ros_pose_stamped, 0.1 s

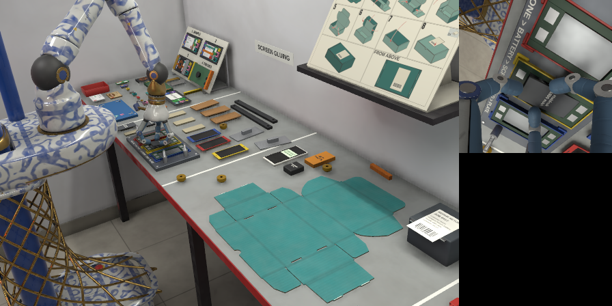R 351 5 29, -19 -3 -98, 98 -1 -19, 39, tips 0 -26 132, 25 13 133, -25 13 133. Base. Camera -137 -1538 808, 40 79 -47, 87 -48 -7
pose: {position: {x: 0.3506, y: 0.0048, z: 0.0290}, orientation: {x: -0.705, y: -0.703, z: 0.077, w: 0.056}}
gripper: {position: 0.0395}
thumb: {thumb_x: 0.0000, thumb_y: -0.0263, thumb_z: 0.1320}
index: {index_x: 0.0252, index_y: 0.0133, index_z: 0.1329}
middle: {middle_x: -0.0252, middle_y: 0.0131, middle_z: 0.1326}
base: {forward: 0.0000, left: 0.0000, turn_left: 0.000}

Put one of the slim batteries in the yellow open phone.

pose: {position: {x: 0.3506, y: 0.0048, z: 0.0290}, orientation: {x: -0.705, y: -0.703, z: 0.077, w: 0.055}}
gripper: {position: 0.0488}
thumb: {thumb_x: 0.0000, thumb_y: -0.0321, thumb_z: 0.1333}
index: {index_x: 0.0282, index_y: 0.0167, index_z: 0.1330}
middle: {middle_x: -0.0282, middle_y: 0.0171, middle_z: 0.1327}
base: {forward: 0.0000, left: -0.0001, turn_left: 0.000}
